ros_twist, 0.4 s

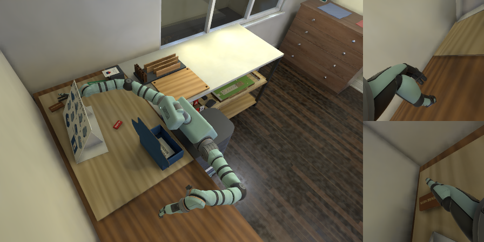R 786 -632 883, 98 20 -9, 12 -82 -55, 24, tips 46 87 63, 23 121 81, 4 127 88. L 599 397 932, 20 -7 -98, -92 34 -21, 40, tips 13 -13 105, 18 -66 105, 4 -65 105. Base. Camera 791 614 2050, -42 -45 -79, -80 59 9

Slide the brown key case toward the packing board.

right_twist: {linear: {x: 0.000, y: -0.012, z: 0.038}, angular: {x: 0.08, y: -0.11, z: 0.02}}
right_gripper: {position: 0.025}
right_thumb: {thumb_x: 0.000, thumb_y: 0.000, thumb_z: 0.000}
right_index: {index_x: 0.000, index_y: 0.000, index_z: 0.000}
right_middle: {middle_x: -0.001, middle_y: 0.010, middle_z: -0.015}
left_twist: {linear: {x: 0.000, y: -0.001, z: 0.000}, angular: {x: 0.00, y: 0.00, z: 0.00}}
left_gripper: {position: 0.040}
left_thumb: {thumb_x: 0.000, thumb_y: 0.000, thumb_z: 0.000}
left_index: {index_x: 0.000, index_y: 0.000, index_z: 0.000}
left_middle: {middle_x: 0.000, middle_y: 0.000, middle_z: 0.000}
cmd_vel: {linear: {x: 0.000, y: 0.000}, angular: {z: 0.000}}
